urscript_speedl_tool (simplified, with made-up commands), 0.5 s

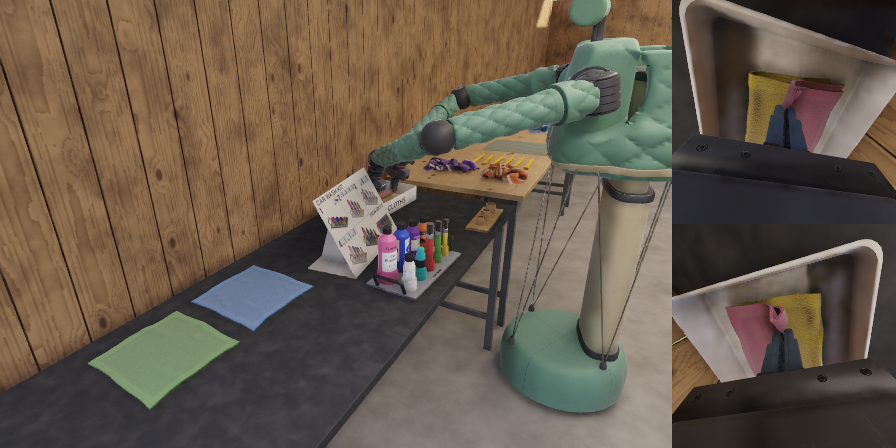R 242 710 2074, -20 97 17, 74 26 -62, 4. L 115 710 1922, -20 97 16, -74 -26 62, 4. Base. Camera 774, -2 39 92, 100 5 0

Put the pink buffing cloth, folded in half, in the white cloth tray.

right: speedl(in_tool([-0.001, 0.051, 0.026, 0.00, 0.00, 0.00]), a=5)
right: rq_move(255)
left: speedl(in_tool([0.001, -0.051, 0.026, 0.00, 0.00, 0.00]), a=5)
left: rq_move(255)
set_base([0.000, 0.000, 0.000])
